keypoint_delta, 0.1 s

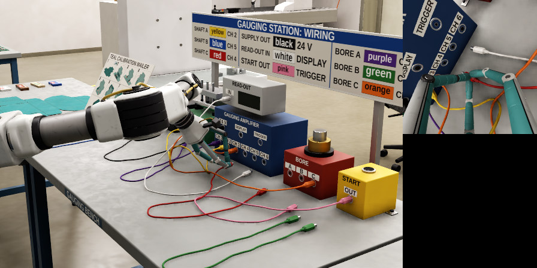R 71 567 1615, 57 73 38, -61 68 -41, 3, tips 0 -4 196, 9 0 198, -10 4 199. Base. Camera 1447, 0 28 96, 100 1 0

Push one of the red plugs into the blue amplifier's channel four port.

R501511486487505510493499512t500506498i484496494m517492493 B500500500
